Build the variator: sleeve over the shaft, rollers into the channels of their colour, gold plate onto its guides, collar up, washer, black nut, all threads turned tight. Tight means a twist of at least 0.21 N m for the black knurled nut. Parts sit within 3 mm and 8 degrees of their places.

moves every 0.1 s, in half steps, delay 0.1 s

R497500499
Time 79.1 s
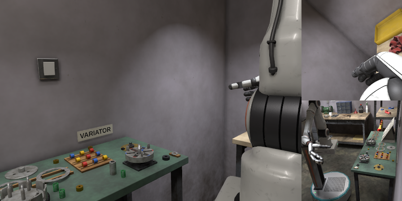C508 R597520478425521563566517573136t521485675i530648677m506649678r482650673l460647646e575434356

Ri499500500m500498500
R499500498i497500500m500473498r500485502l500497502
Ri494500500m501437479r501441491l502469509
Ri493500499m502422446r502416458l509424494
Rm503443439r503428424l511413455
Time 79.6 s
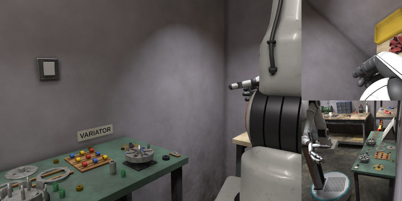C508 R597520477425521563566517573128t521485675i527648677m506618674r482628674l460639650e575434356

Rm502476456r501466433l506444432
Rr501494464l502484451
Rm500498491l501501480
Rt505501501i502506499m500500493r501500498l501500496
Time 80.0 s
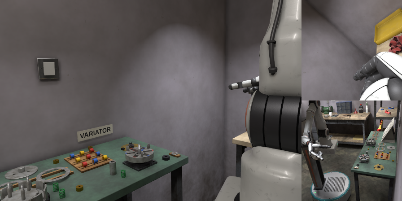C508 R597520477425521563566518573097t521484675i522643678m509562612r485557596l469554590e575434356

Rt507506501i507506499
Rt505520504i507486504
Rt501524505i507486504
Rt498510503i504486504
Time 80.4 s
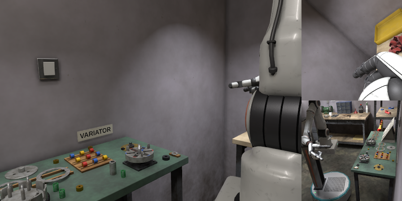C508 R597520477425521563566517573084t527496678i529640680m509562606r486556594l470554588e575434356

Rt498499500i502486502
Rt499499500i500486502
Rt501510501i499490501
Rt502519501i499493500
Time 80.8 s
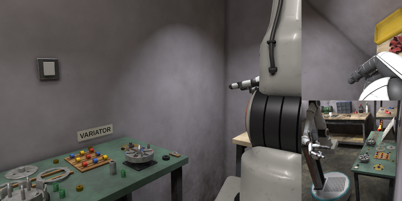C508 R597520477425521563566517573068t525503680i531622683m509562605r486556594l470554588e575434356

hold
Rt502512499i500495500
Rt501510499i500495500
Rt501510498i500495499
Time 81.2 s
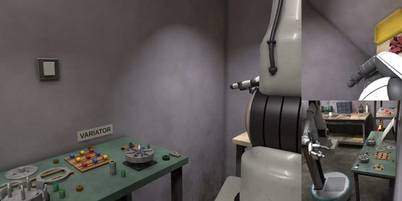C508 R597520477425521563566517573045t528522680i531615683m509562605r486556594l470554588e575434356

Rt501510498
Rt501510498i500497499
R497498499t501508498i500494499
Ri500493499
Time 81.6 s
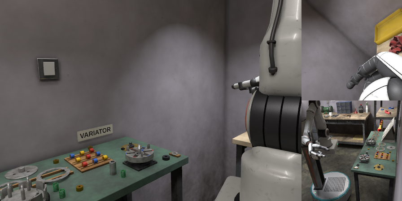C508 R597520477425521563566517573030t529535678i530610682m509562605r486556594l470554588e574434356

R497498499i500494499
Ri499495499
hold
Ri500497499
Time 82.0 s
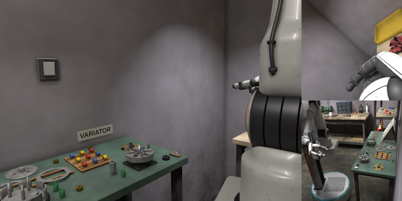C508 R597520477425521563566517573022t530539677i530602680m509562605r486556594l470554588e574434356

R493500500498498501500i500497499
R473500505494492502500
R450500510487482501500i500497498
R426500514479474501500i500498499
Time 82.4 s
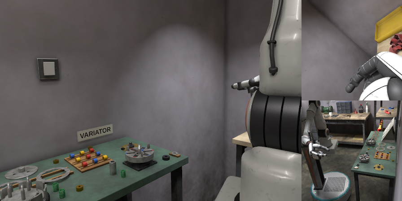C508 R593520478422522558562521575020t530539677i530599679m509562605r486556594l470554588e574434356

R408500515472472501500
R390500513465468496500
R378498506461468491500
R371498501459470483500
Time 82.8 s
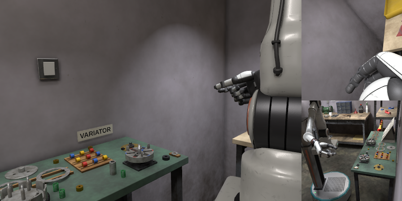C508 R571521480412533533545539581019t530539677i530597678m509562605r486556594l470554588e570434355

R369498495459474476500
R371496487462478470500
R377496481467482466500
R384496474477486463500
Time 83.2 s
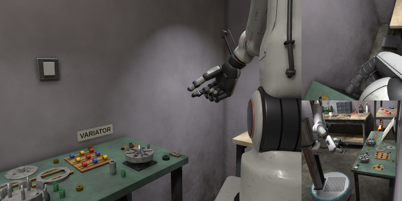C508 R543522476416555505540555574019t530539677i530597678m509562605r486556594l470554588e566434352

R385496468483488461500
R389498463487490461500
R397500461494494461500
R400500457500496462500
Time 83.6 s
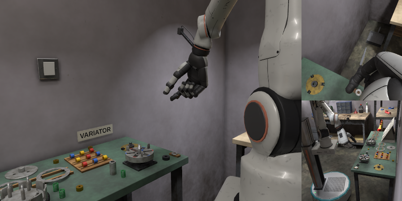C508 R519523469436576491551550570019t530539677i530597678m509562605r486556594l470554588e564433349

R401498449506496465500
R408502444513496468500
R411502441518496472500
R412504435521494477500
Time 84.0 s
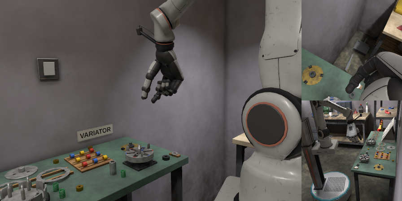C508 R499524458459591497561530574019t530539677i530597678m509562605r486556594l470554588e564433348

R413504430526494481500
R416504423528494485500
R421506420530492491500
R433508427527490497500
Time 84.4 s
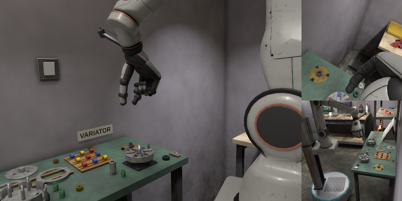C508 R481525443472595516560505580019t530539677i530597678m509562605r486556594l470554588e563433347

R451508441520492502500
R472506463511494503500
hold
hold
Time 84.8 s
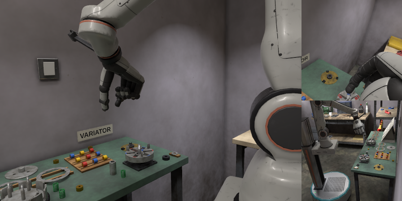C508 R471526432472592528556492582019t530539677i530597678m509562605r486556594l470554588e562433347

hold
R503498501
hold
hold
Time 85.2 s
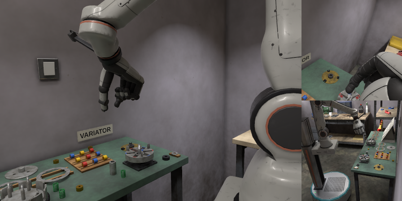C508 R471526432471592527556494582019t530539677i530597678m509562605r486556594l470554588e563433347

R504500500
hold
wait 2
R503502501
R503510501e500512500
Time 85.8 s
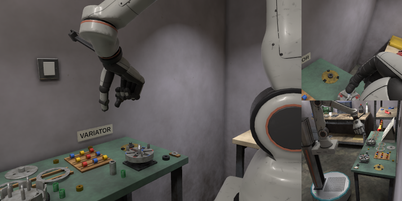C508 R472526432471592527556494582019t530539677i530597678m509562605r486556594l470554588e563433347

R501524502e500526500
R500534500e500538500
R502542499e500542500
R502550499e498542501
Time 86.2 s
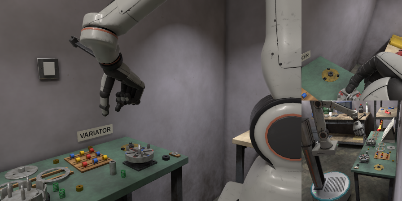C508 R472532432471592527556494582019t530539677i530597678m509562605r486556594l470554588e563441347

R503550501e497542502
R501544502e498540501
R500538500e500540500
R502540499e500540500
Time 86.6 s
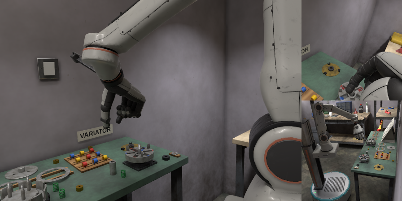C508 R472543433471592527556494582019t530539677i530597678m509562605r486556594l470554588e562450347

R502538499e502540499
R503536501e502540499
R501538502e500540500
R500540500e500540500
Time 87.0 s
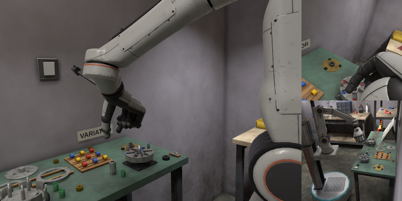C508 R472552433471592527556494582019t530539677i530597678m509562605r486556594l470554588e562459347

R500538500e500540500
R502536499e502540499
R503538501e502540499
R502540499e500540500
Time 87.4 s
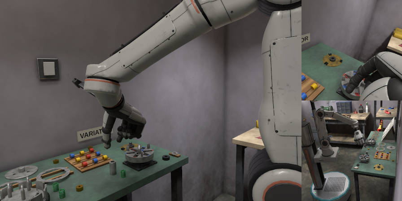C508 R472560432471592527556494582019t530539677i530597678m509562605r486556594l470554588e563467347

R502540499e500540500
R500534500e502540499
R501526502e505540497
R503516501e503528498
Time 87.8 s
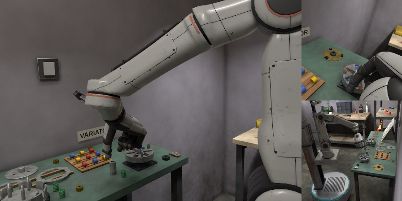C508 R472569432471592527556494582019t530539677i530597678m509562605r486556594l470554588e563476347

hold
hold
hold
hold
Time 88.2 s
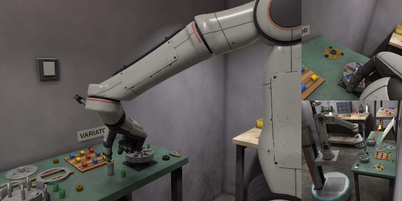C508 R472570432471592527556494582019t530539677i530597678m509562605r486556594l470554588e563477347

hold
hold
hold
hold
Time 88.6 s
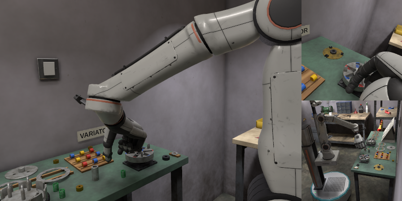C508 R472570432471592527556494582019t530539677i530597678m509562605r486556594l470554588e563477347

hold
R488482489501496502500
R471468476501492502500
R449478461501486502500
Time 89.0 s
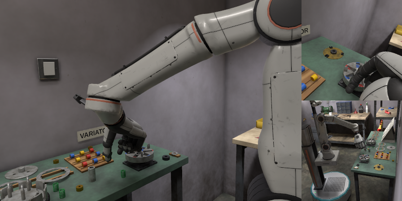C508 R471569432470592527555494583019t530539677i530597678m509562605r486556594l470554588e564477346

R436500455501482502500
R444520467500486500500
R463530486500490500500
R482522497
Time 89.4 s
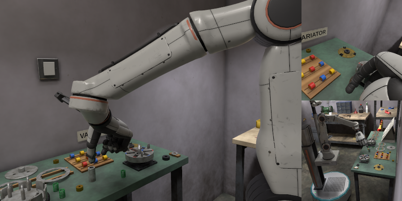C508 R458569423468591524546493588019t530539677i530597678m509562605r486556594l470554588e558478348

R497508499
hold
hold
R498512504
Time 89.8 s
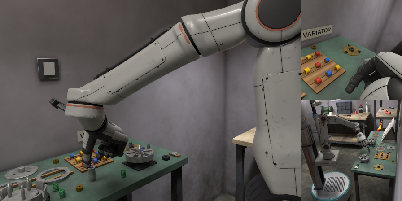C508 R456571423467591524545493589019t530539677i530597678m509562605r486556594l470554588e558478348

R492526505
R490532506
R491528508
R494522506
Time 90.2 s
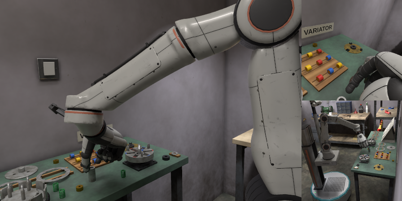C508 R454576424467591524544493589019t530539677i530597678m509562605r486556594l470554588e553478350

R496514505
R499506503
hold
hold
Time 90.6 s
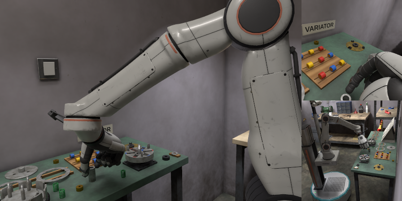C508 R453579425467591524545493589019t530539677i530597678m509562605r486556594l470554588e552479350

Rt498505501i501497501
Ri502497500
Rt499506501i501496500
Rt501508499i501494499
Rt501509499i500495499
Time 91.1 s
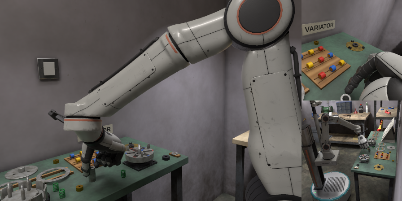C508 R453579425467591524545493589012t528544678i531593678m509562605r486556594l470554588e552479350

Rt501509499i499495499
Rt501510498i499495499
Rt502512497
Rt503513497
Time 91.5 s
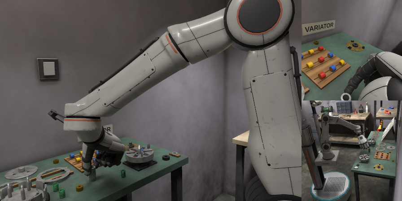C508 R453579425467591524545493589005t529550678i531591678m509562605r486556594l470554588e552479350

hold
Rt502512497
Rt502509498
R503496501
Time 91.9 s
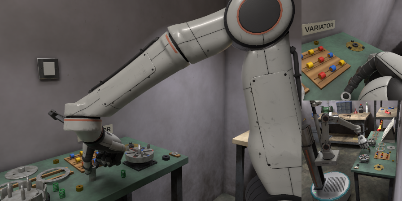C508 R453579425467591524545493589003t531553677i531593679m509562605r486556594l470554588e552479350

R510474508
R522450517501498502500
R544436532500494500500
R563434548500492500500
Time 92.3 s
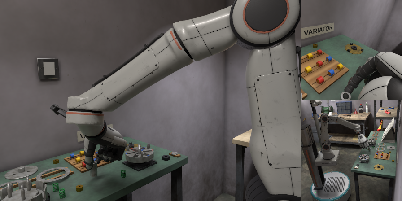C508 R456572427466591523543493590003t532553678i531593679m509562605r486556594l470554588e559478348

R576436561500492500500
R581442565502490499500
R584450565502490499500
R584456565502492499500
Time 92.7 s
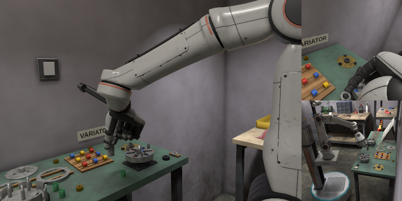C508 R473559440465591520536493593003t532553678i531593679m509562605r486556594l470554588e573478341

R585466567502492499500
R579480561503494501500
R558504544503496501500
R532524525
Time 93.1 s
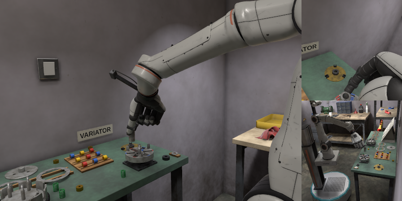C508 R489553453463591518531493595003t532553678i531593679m509562605r486556594l470554588e575479335

R514520510
R504508502
hold
hold
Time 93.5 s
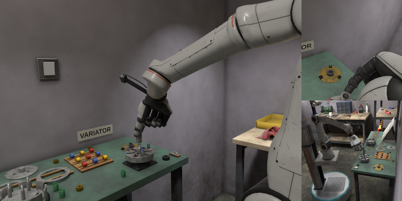C508 R493557456463591519530492595003t532553678i531593679m509562605r486556594l470554588e575479334

hold
hold
hold
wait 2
R500502500502500499500
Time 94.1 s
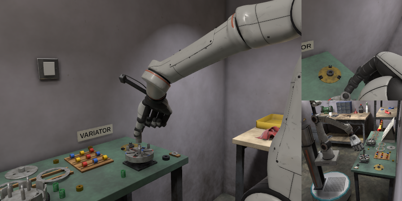C508 R493557456464591519530492595003t532553678i531593679m509562605r486556594l470554588e575479334

R500506500503500498500
R502508499
R502510499502500499500
R502510499
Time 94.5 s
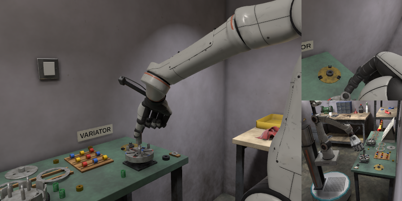C508 R493558456465591520530490595003t532553678i531593679m509562605r486556594l470554588e575479335

R501510497
R500506500
R500502500
hold
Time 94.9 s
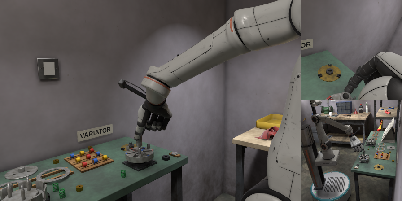C508 R493560456465591521530490595003t532553678i531593679m509562605r486556594l470554588e574479335

hold
R500512500
R500524500
R500532500
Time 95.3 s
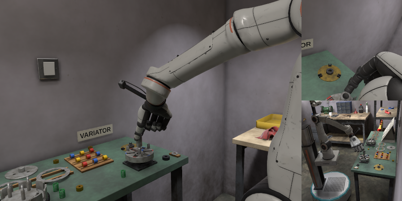C508 R493562456465591521530490595003t532553678i531593679m509562605r486556594l470554588e574478336

R502534499
R502532499500500500500
R502528499
R502522499
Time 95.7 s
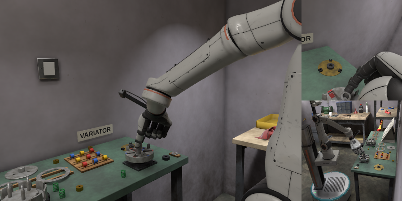C508 R493570456465591521530490595003t532553678i531593679m509562605r486556594l470554588e572478338

R500516500
R500512500
R502508499
R502502499
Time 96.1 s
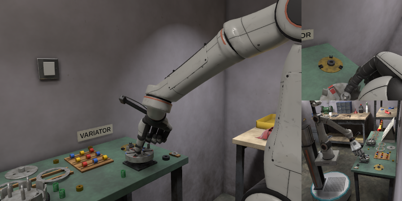C508 R493573456465591521530490595003t532553678i531593679m509562605r486556594l470554588e571478339

hold
hold
Rt502496499i498498499
Rt504497499
Rt505497499
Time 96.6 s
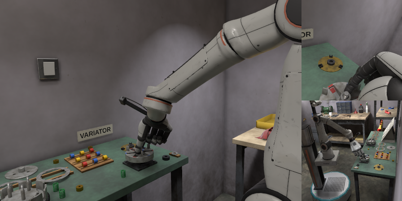C508 R493573456465591521530490595005t533551678i530593679m509562605r486556594l470554588e571478339

Rt503494500i499497499
R500500500t498491501
Rt495492501i500499500
Rt494497500i501501500
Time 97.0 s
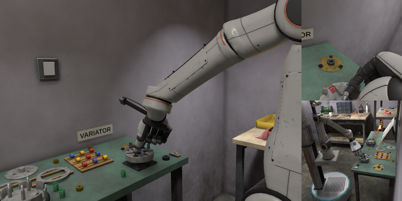C508 R493574456465591521530490595011t535544678i529590678m509562605r486556594l470554588e571478339

Rt496501500
hold
hold
R500472500500502500500t499501499
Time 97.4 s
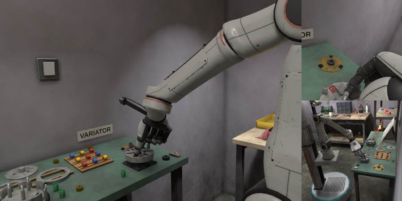C508 R493574456465591521530490595012t530543678i530591678m509562605r486556594l470554588e571478339

R497442499498504501500
R488416496498510501500
R474410493497518502500
R445428487495522503500
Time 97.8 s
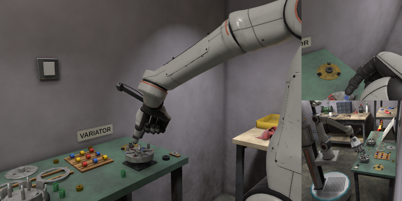C508 R490558455465591523538492592011t530544677i530591678m509562605r486556594l470554588e573478337

R418458483495526503500
R404500483495528503500
R402534484495528503500
R407556488496526505500
